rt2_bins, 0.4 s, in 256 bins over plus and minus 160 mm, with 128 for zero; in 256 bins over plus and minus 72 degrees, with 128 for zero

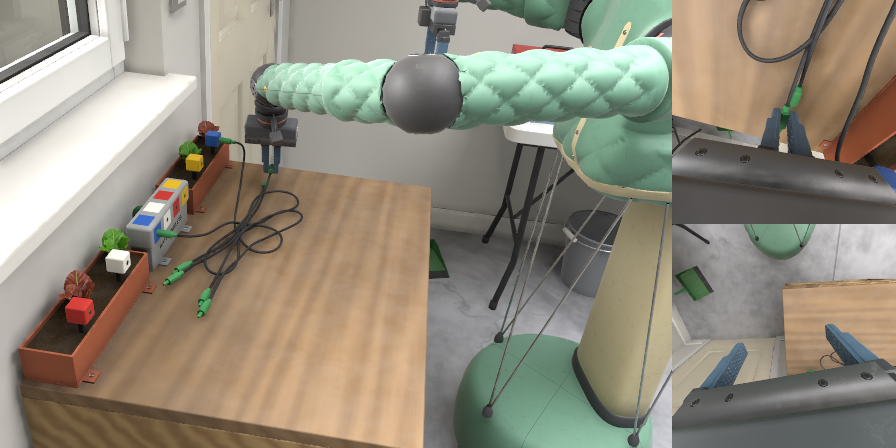R 483 -81 302, 0 0 -100, 0 100 0, 110. L 823 -38 50, -1 -17 -99, 100 -7 0, 11. Camera 778 1307 710, -7 -86 -51, -100 4 8

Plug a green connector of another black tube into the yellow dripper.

0 128 128 128 128 128 128 0 140 152 160 128 128 182 255
